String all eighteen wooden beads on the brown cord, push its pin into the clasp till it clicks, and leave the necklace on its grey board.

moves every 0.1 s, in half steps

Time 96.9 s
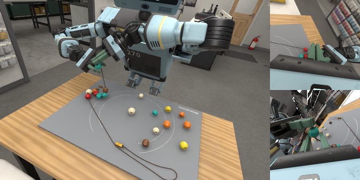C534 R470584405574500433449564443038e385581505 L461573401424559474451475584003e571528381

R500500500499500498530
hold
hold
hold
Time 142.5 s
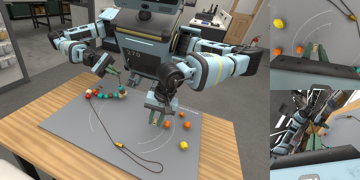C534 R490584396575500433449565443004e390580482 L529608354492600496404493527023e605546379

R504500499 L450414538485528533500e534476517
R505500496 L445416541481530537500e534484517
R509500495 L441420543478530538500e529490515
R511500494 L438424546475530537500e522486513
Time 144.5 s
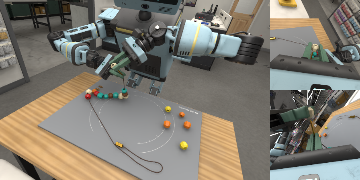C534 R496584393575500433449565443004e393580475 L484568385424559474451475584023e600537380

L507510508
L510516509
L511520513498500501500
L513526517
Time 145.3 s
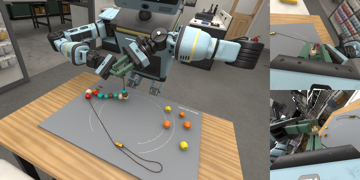C534 R496584393575500433449565443004e393580475 L487574389424559473451475583036e602540379

hold
L500500500500500500464
hold
hold
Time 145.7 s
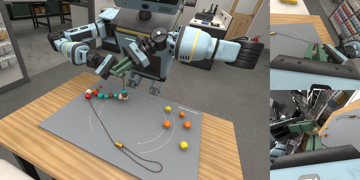C534 R496584393575500433449564443004e393580475 L487574389424559473451475583008e602540379

hold
hold
hold
R501500497498500501540
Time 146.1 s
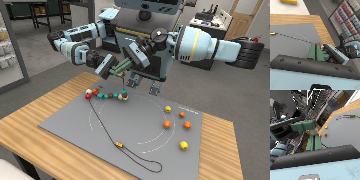C534 R496584393575500434449565443005e393580475 L487575389424559473451476584004e602540379

R501500497498500501540
R502500499500502500540
R500500500500502500540
R500500500500500500528
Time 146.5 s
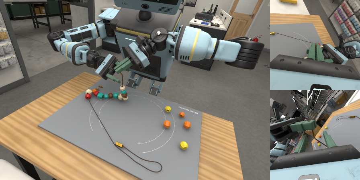C534 R496584393574500433449564443062e393580475 L487574389424559473451475583003e602540379

hold
hold
hold
hold
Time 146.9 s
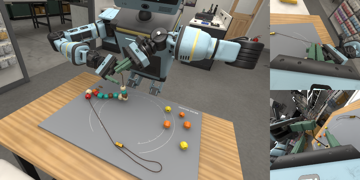C534 R496584393575500433449564443069e393580475 L487574389424559473451475583003e602540379

hold
hold
hold
hold
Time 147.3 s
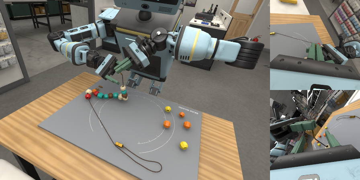C534 R496584393575500433449564443069e393580475 L487574389424559473451475583003e602540379

hold
R497498503
R496498506502500499460
R498498505502500499460
R501500502500500500460
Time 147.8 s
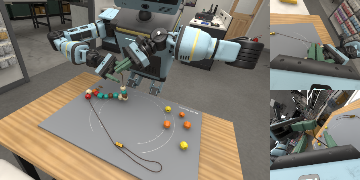C534 R495583394574500433449565443050e392579476 L487574389424559473451475583003e602540379

R500502500500500500460
R500500500500500500464
R500500500
hold
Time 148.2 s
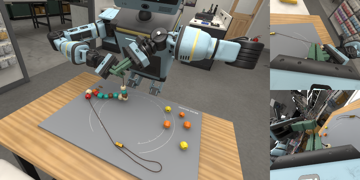C534 R495583394574500433449565443004e392579476 L487574389424559473451475583003e602540379

hold
L500500500500500500514
hold
hold
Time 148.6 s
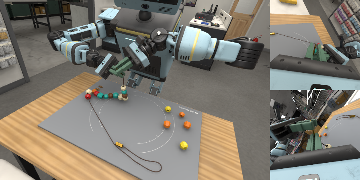C534 R495584394574500433449565443004e392580476 L487574389424559473451475584018e602541379

hold
L503498501500500500527
L517486506
L536476510502500499500e540482517
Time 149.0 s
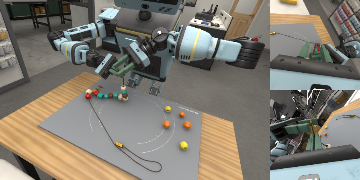C534 R495584394574500433449565443004e392579476 L488573390424559473451475583045e603540380

L563488509510496492500
L583506506519490482500
R501500497 L592526500527484475500
L595544497533478469500
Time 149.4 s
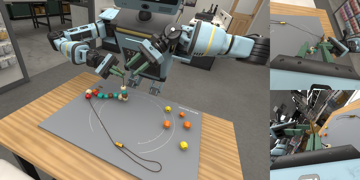C534 R495583394574500433449565443004e392579476 L505574391433570476442471576044e617539386

L594554495534476464500e544504522
R501500497 L593556493533474462500
L593558492531470463500
L590562490529470462500
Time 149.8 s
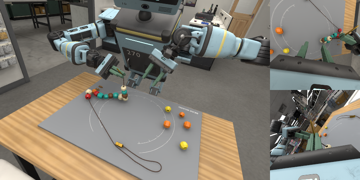C534 R495583393574500433449565443004e393579475 L525585389458589485422472555044e625541390

R502502499498500501500 L588564491528468460500
L585566492523468459500e505506502
R499500498 L582570491519468459500
L576570491516472462500
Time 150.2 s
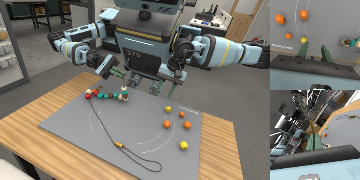C534 R496584393574500433449564443004e393580475 L541598387484599494407487534044e627544391

L554562495510482475500
L531550497505492490500
L513530500
L504512499499498498500
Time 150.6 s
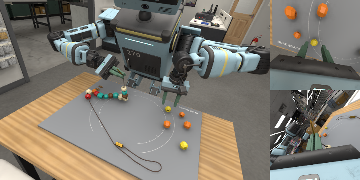C534 R496584393574500433449564443004e393580475 L552611386499600500403499522044e628548391

hold
hold
hold
L502520499
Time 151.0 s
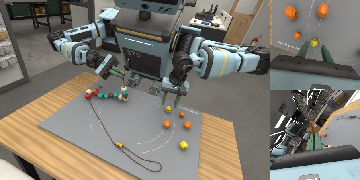C534 R496584393574500433449564443004e393580475 L552611386500600500402500522044e628548390

L504538499
L504538499500498500500
L502528499
L500520500
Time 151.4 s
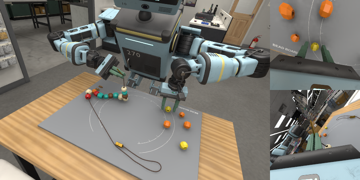C534 R496584393574500433449564443004e393580475 L552619385500600500402500521044e628551390

L500510500500500500460
L500504500500498500460
L500502500500498500460
L500500500500500500472
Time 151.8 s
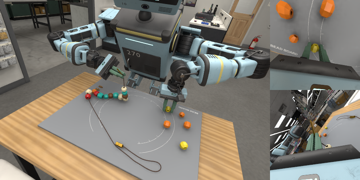C534 R496584393574500433449564443004e393580475 L552620385500600500402500520026e628552390

L500496500
L494474500501502502500e501484502
L485448499499504504500e499472503
L464426496493512515500
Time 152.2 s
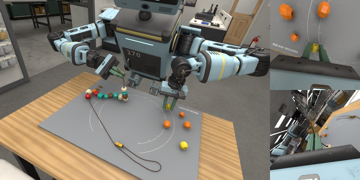C534 R496584393574500433449564443004e393580475 L551614385498600500402499521026e628548390

L445416497488522526500
R504500499 L434414494485528533500
R506500498 L427416493481530537500
R509500495 L421420493478530538500
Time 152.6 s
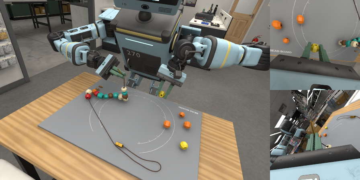C534 R496584393574500433449564443004e393580474 L537596384475596491411481541026e628544391

R511500494 L417422494475530537500e490480497
R512500493 L414424493473530536500e483478494
R514500491 L412426492471528536500e479482490
R514502491 L410432493468526535500
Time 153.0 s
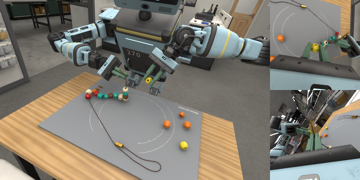C534 R499584391575500433449564443004e395580471 L518579383447583481430470565026e624540390

R512500491 L405436492467524533500
R509500495 L401446492467522531500
R505500496 L401458492470518528500e445492473
L421484493481510518500e447492477
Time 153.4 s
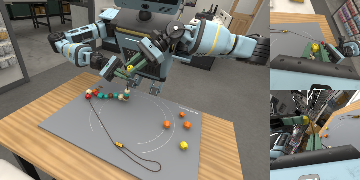C534 R501584390574500433449564443004e396580469 L500568382428565475447473580026e614538384

L447504494492504507500
L471510496
L490508497
hold
